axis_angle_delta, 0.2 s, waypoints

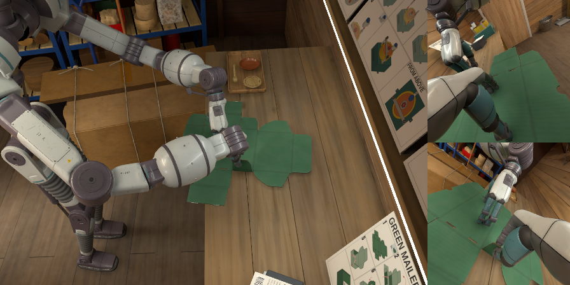R 774 -119 61, 13 0 -99, 5 100 0, 0, tips 22 43 152, 26 59 153, 9 56 78. L 686 16 21, 2 -1 -100, -30 95 -1, 106, tips 21 7 153, 30 -121 154, 6 -119 153. Base. Camera 826 -1171 1278, -9 68 -73, 100 8 -5

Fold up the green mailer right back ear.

right position: 0.1 0.0 -0.2; rotation: -0.24 0.93 0.29 0.5; thumb: 0.3 2.7 -1.1; index: 0.5 -2.6 -1.4; middle: 0.0 -0.1 0.1
left position: -0.1 0.2 -1.9; rotation: -0.11 0.95 -0.28 0.6; gripper: 10.6; thumb: 0.0 -0.3 0.0; index: 0.0 0.1 0.0; middle: -0.1 -0.3 0.2
base: 0.1 0.0 0.0
